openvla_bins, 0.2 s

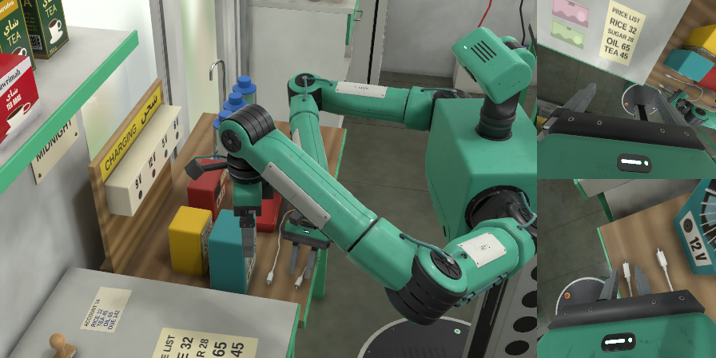R 79 230 1574, -19 97 12, -93 -22 30, 30. L -36 90 1149, 0 81 59, -2 -59 81, 110. Base. Camera 1148, 1 -81 -59

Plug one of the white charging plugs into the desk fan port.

126 138 134 128 128 128 68 128 128 128 128 128 128 255 128 128 128
